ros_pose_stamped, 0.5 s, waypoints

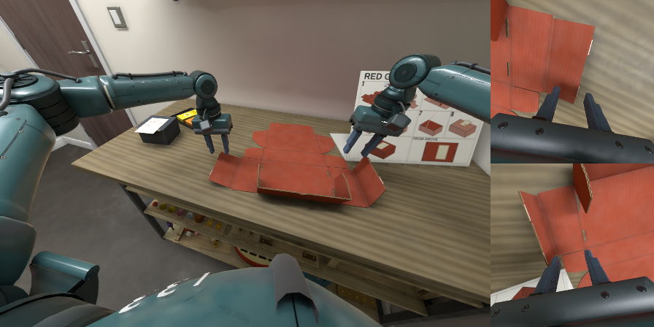R 553 -221 106, 1 10 -99, -4 99 10, 42. L 529 198 60, 1 -11 -99, -4 99 -11, 42. Base. Head 12 42. Camera 111 18 399, 73 16 -67, 21 -98 0
right_pose: {position: {x: 0.5534, y: -0.2214, z: 0.1061}, orientation: {x: -0.021, y: 0.999, z: 0.050, w: 0.007}}
right_gripper: {position: 0.0422}
left_pose: {position: {x: 0.5291, y: 0.1976, z: 0.0597}, orientation: {x: -0.018, y: 0.998, z: -0.054, w: 0.002}}
left_gripper: {position: 0.0422}
base: {forward: 0.0000, left: 0.0000, turn_left: 0.000}
head: {pan: 0.211, tilt: 0.734}

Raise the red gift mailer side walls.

right_pose: {position: {x: 0.5132, y: -0.2573, z: 0.0585}, orientation: {x: -0.027, y: 0.998, z: 0.059, w: 0.003}}
left_pose: {position: {x: 0.4913, y: 0.1941, z: 0.0362}, orientation: {x: -0.018, y: 0.998, z: -0.054, w: 0.001}}
head: {pan: 0.210, tilt: 0.732}
